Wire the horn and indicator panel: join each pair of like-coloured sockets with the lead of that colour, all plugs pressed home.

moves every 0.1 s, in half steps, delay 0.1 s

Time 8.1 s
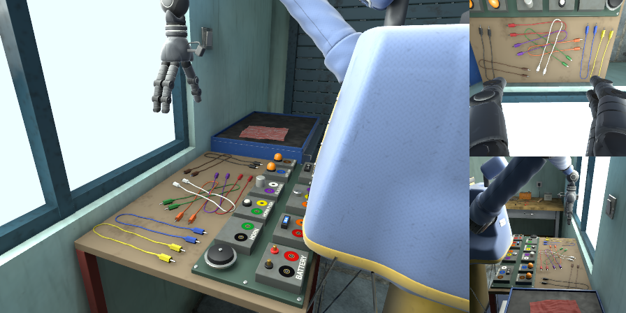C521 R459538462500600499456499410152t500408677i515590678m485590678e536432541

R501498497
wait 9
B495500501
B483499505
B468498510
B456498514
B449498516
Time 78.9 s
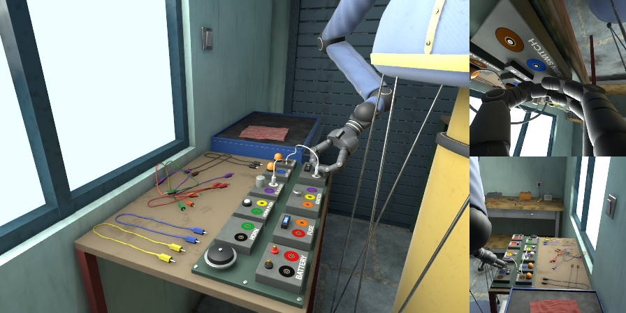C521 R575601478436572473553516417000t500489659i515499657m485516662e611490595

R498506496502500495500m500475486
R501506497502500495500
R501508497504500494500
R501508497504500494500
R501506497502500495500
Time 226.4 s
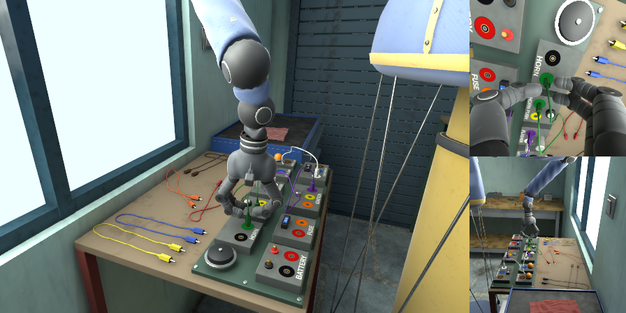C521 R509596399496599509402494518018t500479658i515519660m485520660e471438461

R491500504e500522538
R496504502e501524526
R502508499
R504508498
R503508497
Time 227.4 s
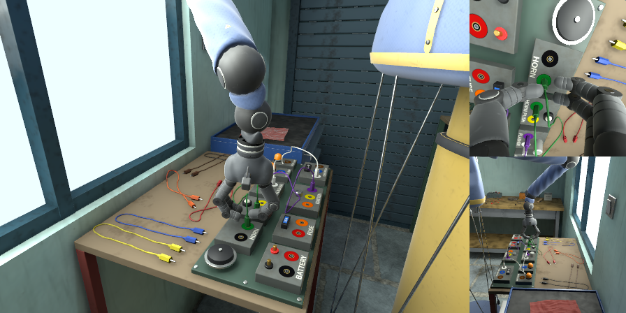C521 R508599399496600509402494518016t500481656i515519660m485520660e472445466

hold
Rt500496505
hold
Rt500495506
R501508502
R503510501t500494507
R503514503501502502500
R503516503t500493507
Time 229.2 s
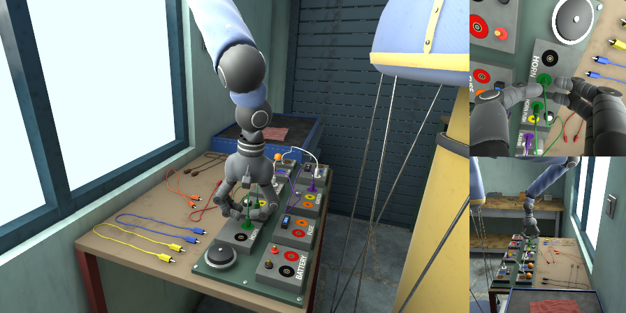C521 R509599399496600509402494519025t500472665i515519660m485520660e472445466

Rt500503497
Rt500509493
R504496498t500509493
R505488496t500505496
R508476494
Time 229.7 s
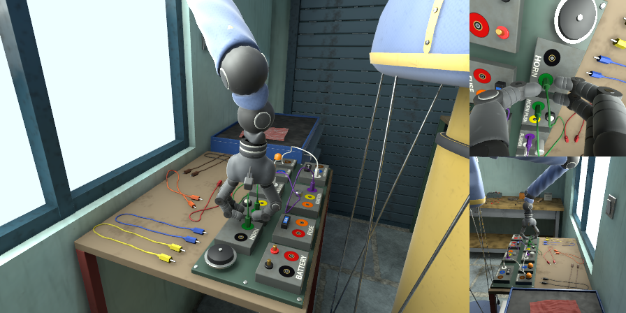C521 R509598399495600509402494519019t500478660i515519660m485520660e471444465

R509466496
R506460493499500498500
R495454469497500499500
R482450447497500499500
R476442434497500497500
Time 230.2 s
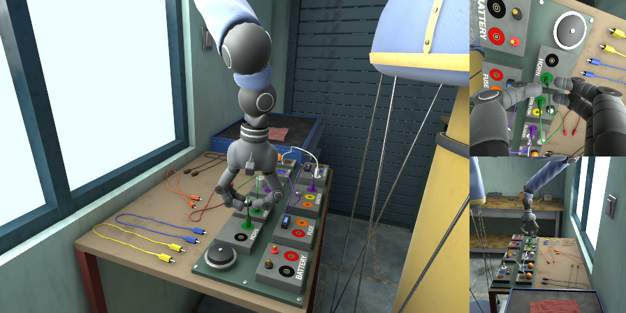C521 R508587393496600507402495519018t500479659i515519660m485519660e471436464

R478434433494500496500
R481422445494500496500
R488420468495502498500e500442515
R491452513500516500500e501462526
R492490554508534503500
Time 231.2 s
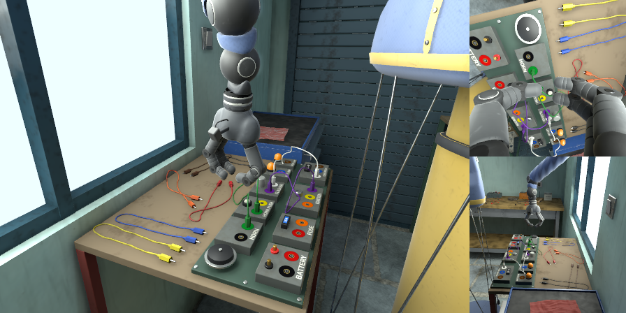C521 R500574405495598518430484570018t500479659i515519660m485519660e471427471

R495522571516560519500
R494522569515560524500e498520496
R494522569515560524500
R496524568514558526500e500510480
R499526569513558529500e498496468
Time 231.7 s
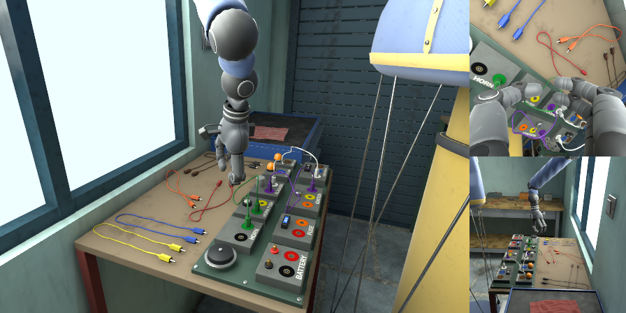C521 R498581425490593535485464592018t500479659i515519660m485519660e471432471

R497524570513556529500e500510480
R496524568512554530500
R499528569511554533500e500524487
R499528573512554536500e500512462
R501528572511552539500e502530479
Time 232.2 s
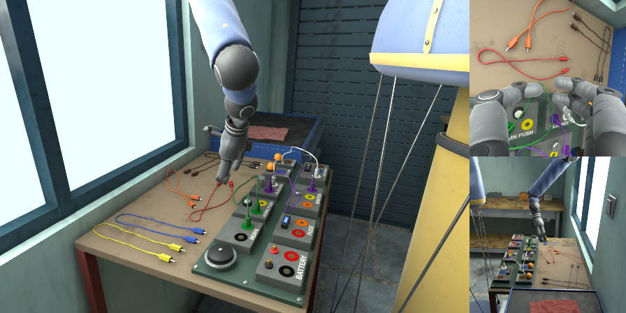C521 R496589446486585550545460580018t500479659i515519660m485519660e471436465

R500532571510550540500e503548501
R501542574509548538500e504558509
R501546574508542536500e506560513
R504552566506530528500e508562516
R506552555504518518500e508556518
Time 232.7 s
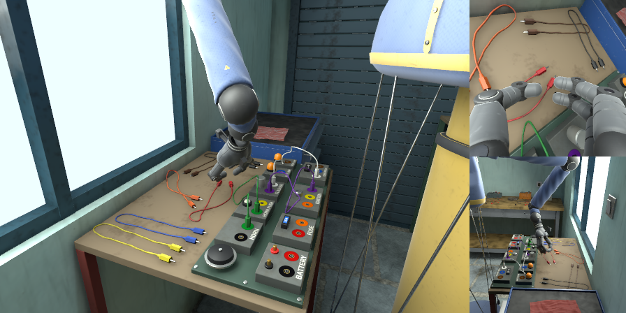C521 R496601467483576563583477550018t500479659i515519660m485519660e472451468

R505536531502508508500
R503514512
R504504500
R503502497
hold
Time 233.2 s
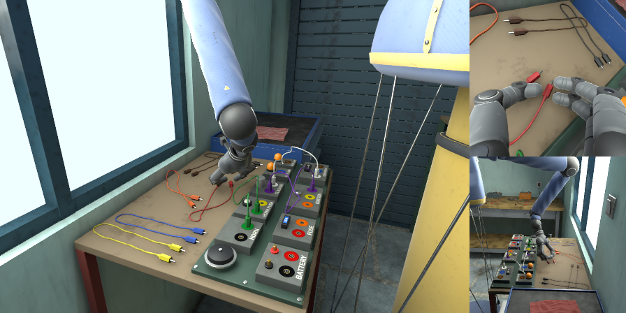C521 R496607471483575564586480547018t500479659i515519660m485519660e473456469

hold
hold
R506508499501504502500
R511518499501506502500
R510520502500504500500
R505514502
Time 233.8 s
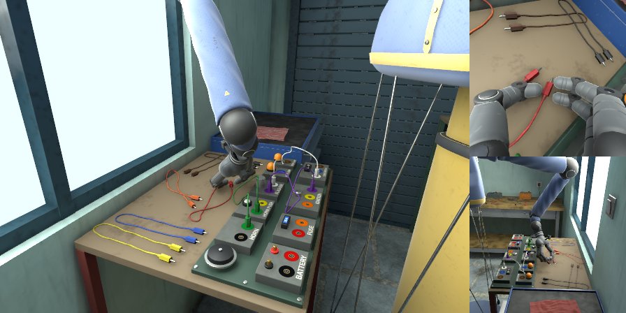C521 R497610472484575564587480545018t500479659i515519660m485519660e474459469

R503508501
R502504499
hold
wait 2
Rt500504499i500496500m500496500
Ri500495500m500495500
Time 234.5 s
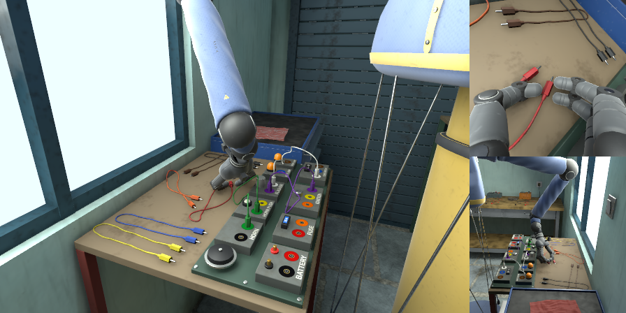C521 R498612472485575564587480544018t500479659i515519660m485520660e474461470

Rt500504500i500495500
Rt500503500i500495500m500495500
R501500497t500503500i500495500m500495500
Rt500503500i500495500m500495500
Rt500504500i500495500m500495500
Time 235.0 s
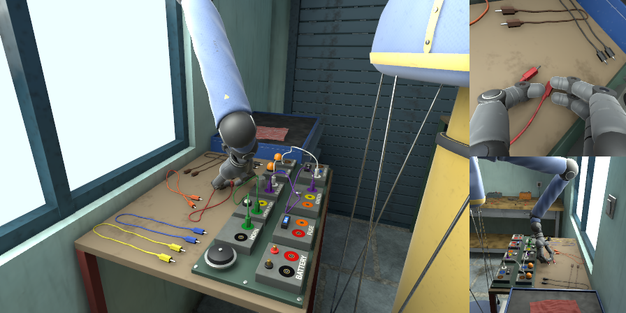C521 R498612472485575564587479544007t500485659i515511660m485517660e474461470

Rt500504500i500496500m500495500
Rt500501500m500498500
Rt500506496i500495497m500493497
Rt500513490i500489493m500487493
Rt500519485i500485489m500481489
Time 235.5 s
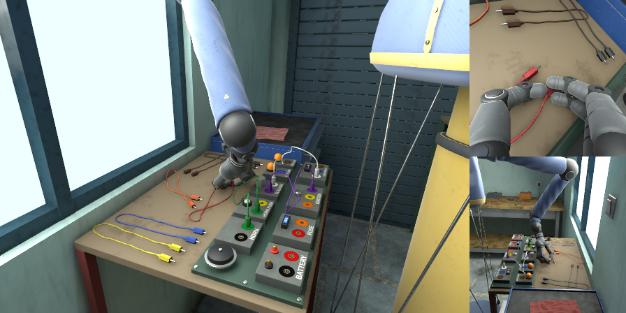C521 R498612472485575564587479544000t500488658i515505659m485517660e474460470

Rt500518487i500489492
Rt500518488i500491494m500478488
Rm500477488
hold
Ri500491494
R503498501
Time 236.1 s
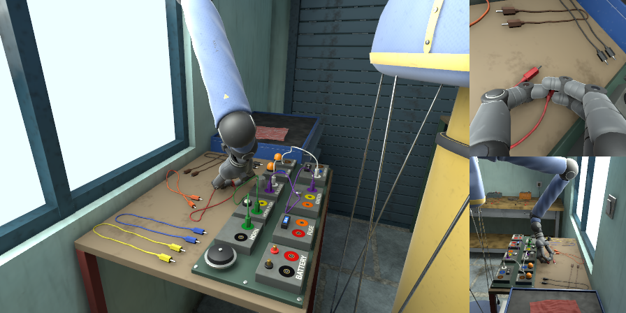C521 R498612472485575564587480544000t500490657i515500656m485518661e474460470

R504486498
R506466493t500518489i500490494m500476487
R512438479491504500500t500515491i500492496m500478488
R521422468479508498500t500512493i500495497m500480489
R525432464467512495500t500509495i500497498m500483491e496408586
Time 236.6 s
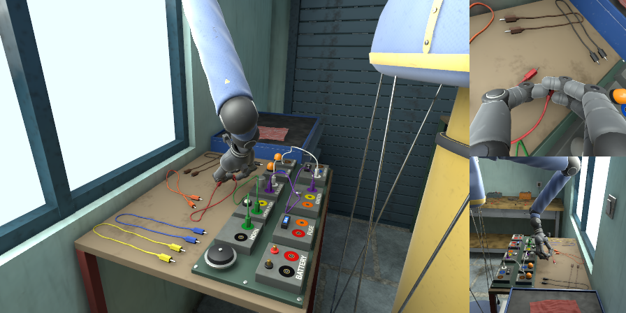C521 R500600468487580558588483543000t500490658i515500657m485518662e472450476

R526450461458514495500t500510494m500482490e504412619
R525458460454516495500t500514491i500494495m500480488e521434649
R524468462453518493500t500516489i500492494m500479487e534452665
R524474460455520492500t500518488i500490493m500477486e543472665
R525476458455522492500t500519487m500476485e554486664
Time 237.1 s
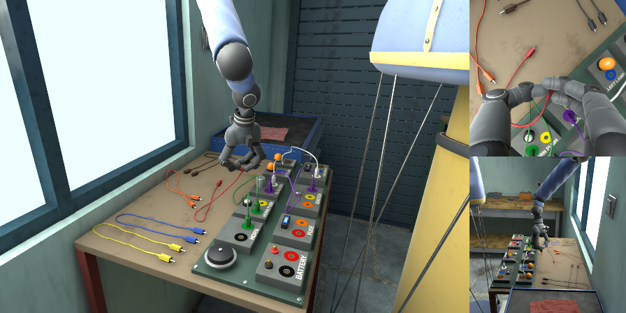C521 R506591457497597523594494534000t500490658i515500657m485518662e478433511

R529480453453524493500i500489493m500475485
R531478448451524494500t500519487i500489492m500474484
R538484443448528493500
R540484433445534495500e601548652
R544486424446538497500e600562630
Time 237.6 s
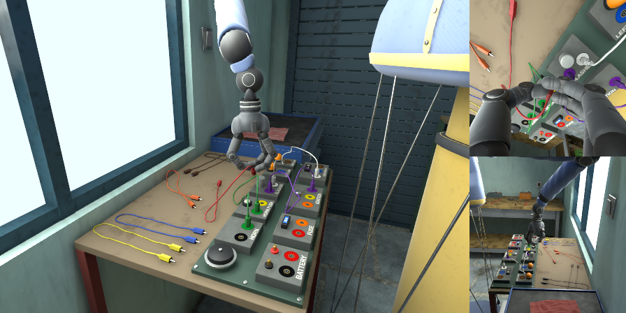C521 R515586441503598478600499510000t500490658i515499657m485518662e497440549

R547490421449540499500e595580601
R545494422458538504500e577584572
R543496427468536506500
R540498433474532510500
R536502444481528511500
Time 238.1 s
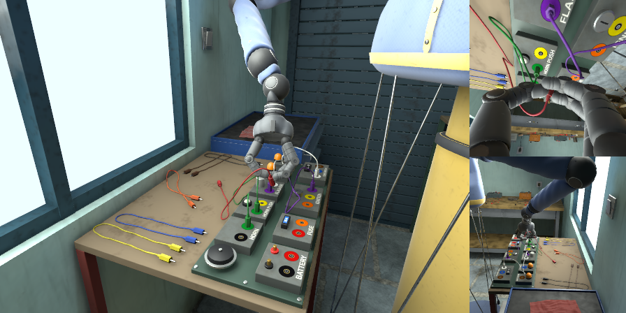C521 R527584420487585449597500476000t500490658i515499657m485518662e512462562

R531504453488526512500
R528506456491524513500e533590496
R526506457491522513500e539596493
R524506460492520512500e545598492
R521506468495516513500t500519488m500473483e549596491
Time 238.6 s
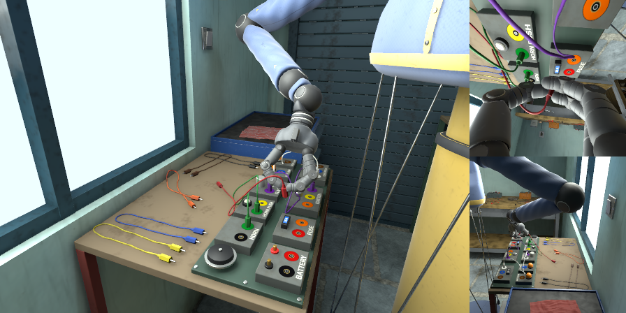C521 R533586409468578447589507456000t500490658i515499657m485518662e519486558

R518508472498516514500e554602484
R517510470497516512500e560608477
R519510469497514512500e564612468
R518510472498516514500e571620458
R520520471498516514500e577624442
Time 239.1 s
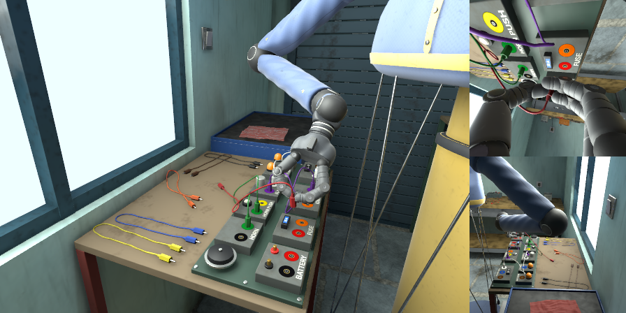C521 R537588401454573450582514444000t500490659i515499657m485518662e533515549

R522532466500514515500e581624432
R523538463500514515500e583616426
R517530475501512511500i500489492m500473482e566578452
R510518489e547538487
R505510497t500517490i500490493m500474483e534514506
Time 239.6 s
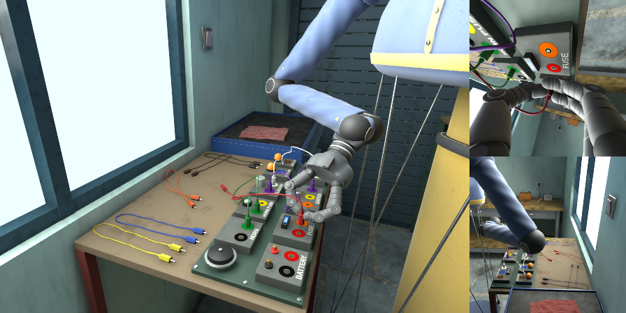C521 R541595394443569455575521437000t500490659i515499657m485518662e549538535

R503506501t500514491i500492494m500476484e526506514
Rt500511494i500495496m500478486e517502512
Rt500508496i500497498m500481488
Ri500498498
Rm500482489
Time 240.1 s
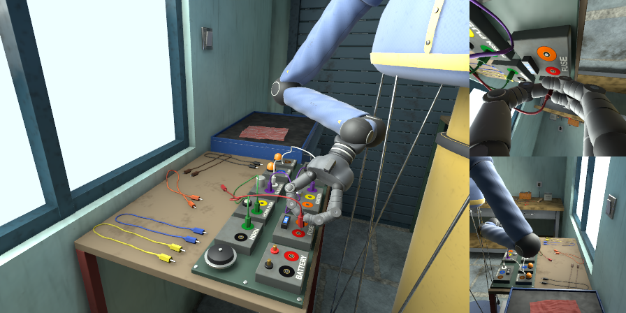C521 R541596394443569455574521437000t500489661i515500658m485516660e553539536

hold
Rt500511493i500497497m500486493
Rt500512491m500489496
R503498497t500514489i500496497m500494501e484492499
Rt500508494i500500499m500500503e462486489
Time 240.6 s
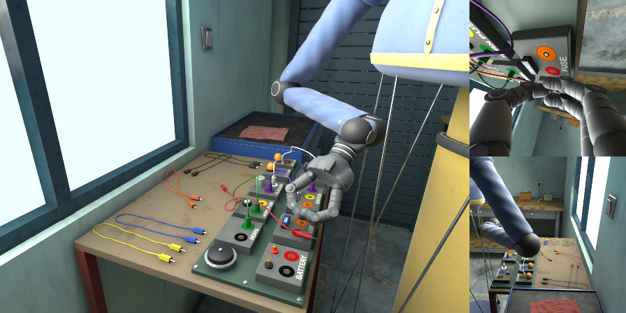C521 R541596394443569455575521437000t500492659i515501658m485504655e552539536

Rt500509494i500499499m500499502e447480481
Re443480478
R502498499t500509494i500497499m500497500e447480476
R502498499t500508494e448480473
Rt500507494i500497499m500498500e446480470
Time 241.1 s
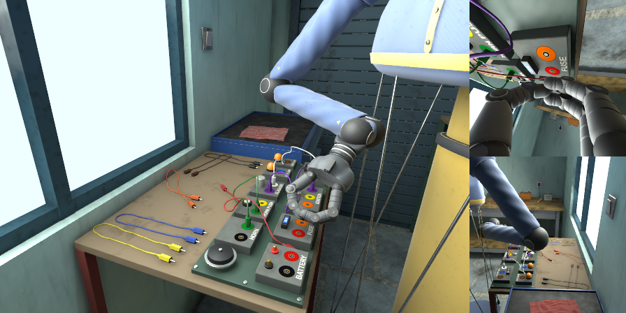C521 R541596394442568455575521437000t500493659i515503657m485504657e538535528

Rt500505496i500499500m500500501e447480467
Rt500503497i500501501m500501502e456482472
Rt500502498m500502502
R502498499t500501498i500502501m500503502
Rt500500498i500503501
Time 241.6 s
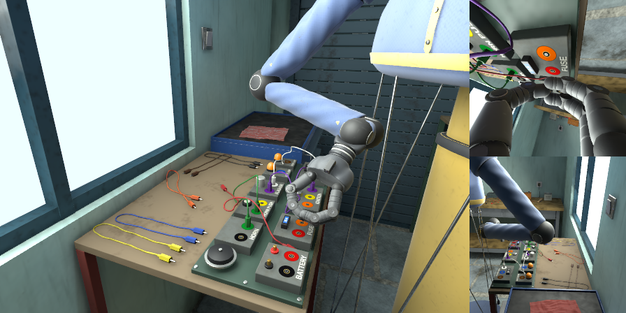C521 R541596394443569455575521437000t500493659i515504658m485506658e530532522

Rt500499499i500504502m500503502
Rt500500499i500503502m500502501
Ri500501501
R503488497t500499499i500502500m500502500e510502513
R504474498t500493500i500507501m500506500e533510529
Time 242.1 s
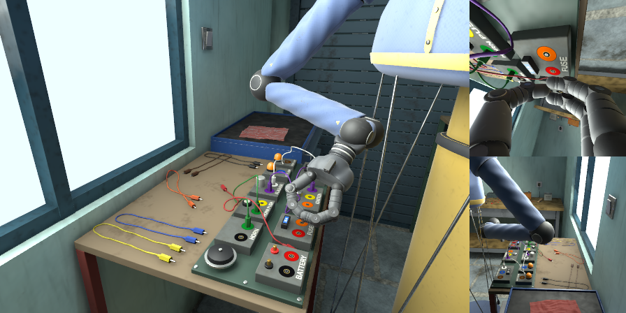C521 R541595394443569455575521437000t500492658i515507659m485509659e532533523

R502458499t500488501i500512501m500510501e552516542
R502448499t500489501i500511501m500509501e567520544
R498444501e573522543
R492442502m500503500e575520543
R490452502492502497500e541494551
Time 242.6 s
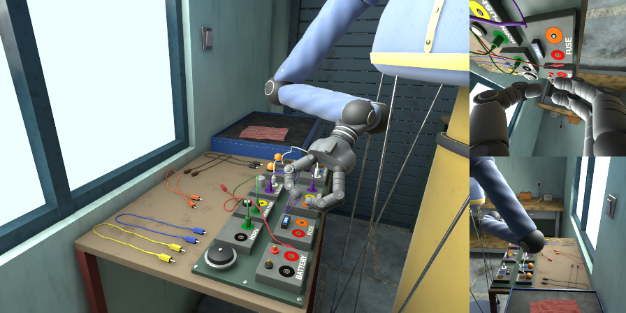C521 R540582395443569456575521437017t500479659i515519660m485519660e550539533

R494466501483504488500e496454568
R496474500481504482500e470424582
R497480499480504481500e459410583
R502490499481504478500e455406574
R504496498481504478500e456408567
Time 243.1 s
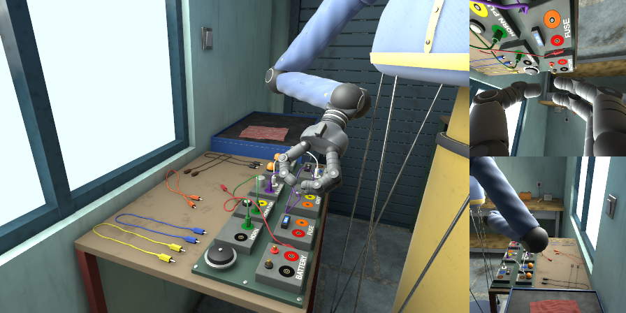C521 R538576395452570448573499431018t500479659i515520660m485520660e546525549

R501496497483504477500e460412561
R501498497483504477500e467422553
R499500498482504475500e467424544
R497500499484506470500
R495502498484508466500
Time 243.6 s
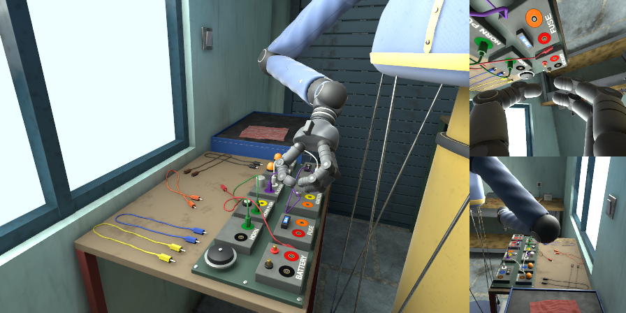C521 R537575395463570439565472429018t500479659i515520660m485520660e538508559

R493504499484510466500
R493504499488512464500
R490504498491516458500
R488504497494518454500
R486508498499522454500
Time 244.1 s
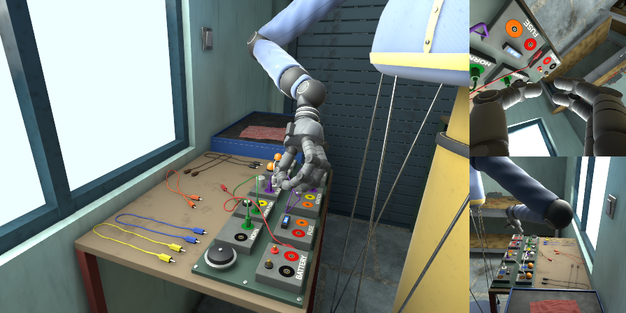C521 R534577394479573435539445426018t500479659i515520660m485520660e527495560

R486510498506524455500e435452469
R486510498511526457500e426454455
R483512497519528460500
R485514496523530465500
R483514497527530468500
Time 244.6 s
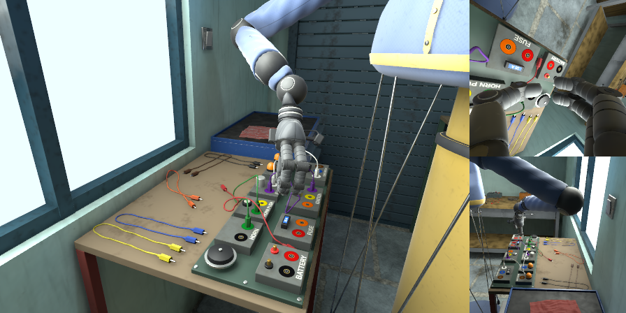C521 R530580394492584446496446416018t500479659i515520660m485520660e508485546

R483516497531530472500
R485516496536532477500
R483520497540532482500
R482524495542532487500e420464352
R482528495542532491500e434470348
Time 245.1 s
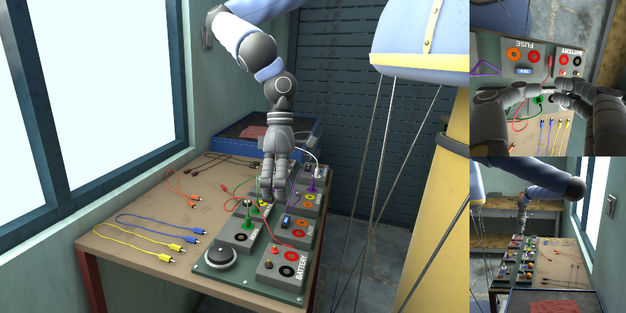C521 R525586394499597475461477411018t500479659i515520660m485520660e487478513

R482540495540528495500e451478355
R483552497537524498500e459472358
R488540499524514500500e473474404
R496520500511506499500
R501508502
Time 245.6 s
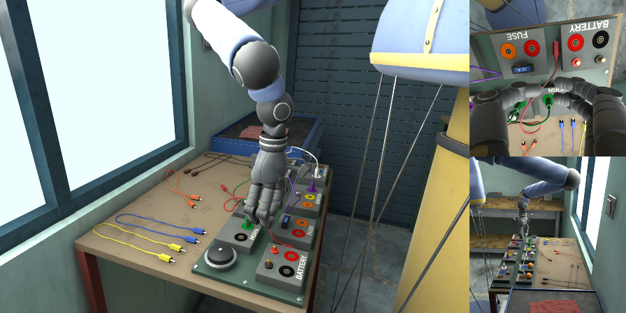C521 R521596394500600500446500416018t500479659i515520660m485520660e479473486

R503502501
hold
hold
hold
hold
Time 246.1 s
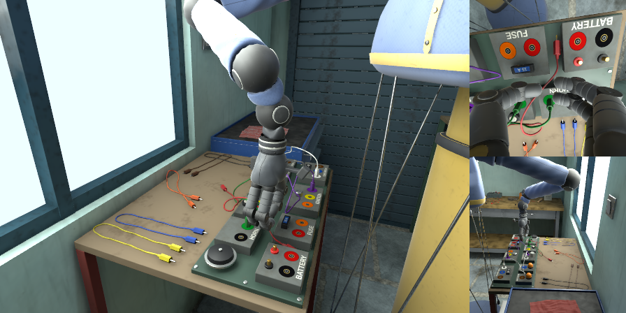C521 R522597394500600500446500416018t500479659i515520660m485520660e478473485

R502516499
R503530501
R503532501
R502524499
R502516499
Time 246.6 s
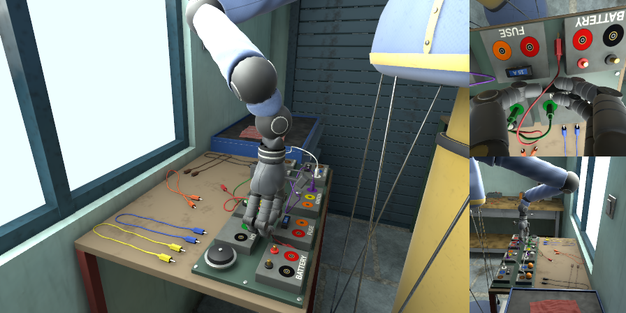C521 R522604394500600500446500416018t500479659i515520660m485520660e480478486

R502508499
hold
hold
R501498497
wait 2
R502498499501498502500
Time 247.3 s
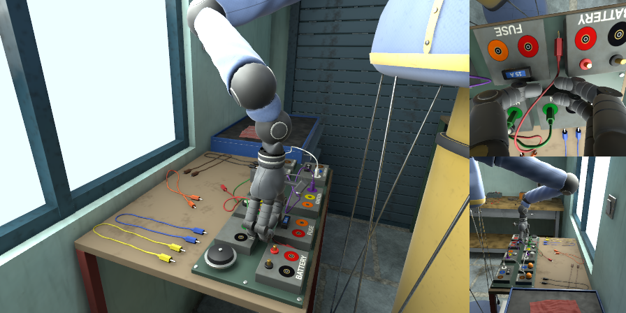C521 R521605394500600500446500416018t500479659i515520660m485520660e480479486

Rt500506500i500495500m500495500
R504498498500500500500
Rt500506500i500495500m500495500
Rt500504500i500495500m500495500
Rt500503500i500495500m500495500
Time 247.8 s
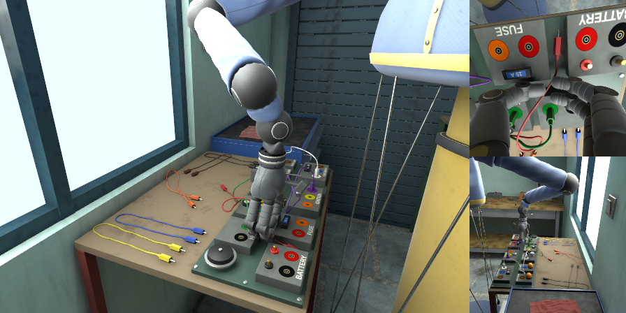C521 R522605394500600500446500416007t500485659i515515660m485515660e480479486

Rt500503500i500495500m500495500
Rt500504500i500494500m500495500
Rt500504500i500495500m500495500
Rt500504500i500494500m500495500
Rt500505500i500495500m500495500
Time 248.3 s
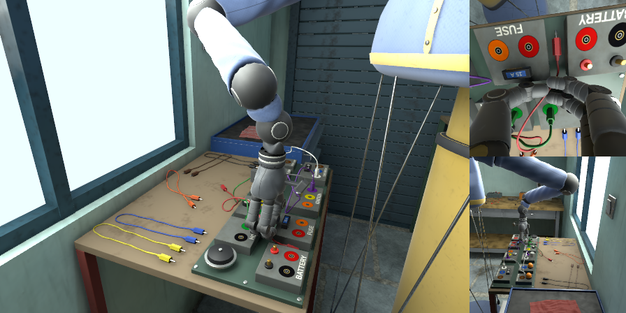C521 R522605394500600500446500416000t500490659i515506661m485507661e480479486

Rt500505499
Rt500504497i500496498m500496498
R502500499t500513491i500489493m500488493
Rt500520484i500483488m500482488
Rt500522483i500483488m500480487
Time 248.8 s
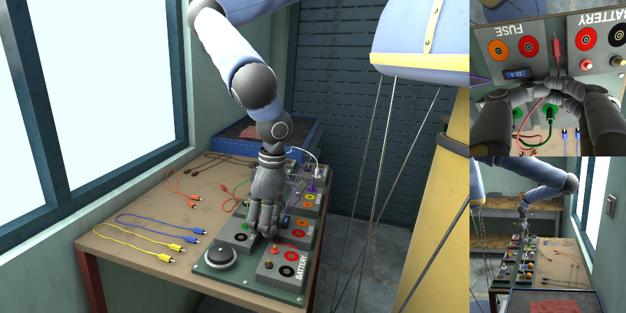C521 R522605394500600500446500416000t500493659i515502659m485506661e480479486

hold
hold
R502494499
R504488498
R503480497
R503474497t500518486i500487491m500483489
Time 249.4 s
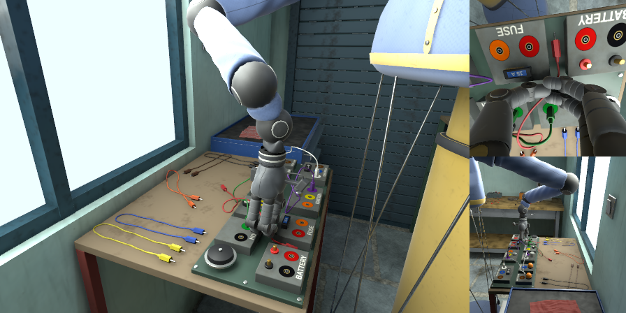C521 R522604394500600500446500416000t500494659i515501659m485506661e480478486

R505466496t500515489i500490493m500485491e492476497
R506458495t500511492i500492495m500488493e489470496
R506452493t500510493i500494496m500490494e489466494
R507450490e483448483
R507448490t500510493e479430474
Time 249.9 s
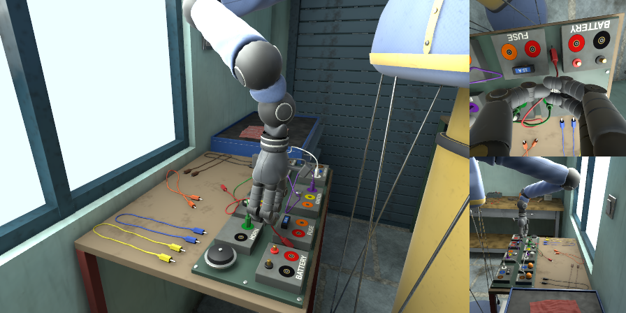C521 R523593393500600500446500416000t500493659i515502659m485506661e477468483

R506446489t500511492i500492495m500489493e482436480
R506448489
R506448489m500489494
R503454492t500510493i500493496m500490494e491448485
R505462491e488432475
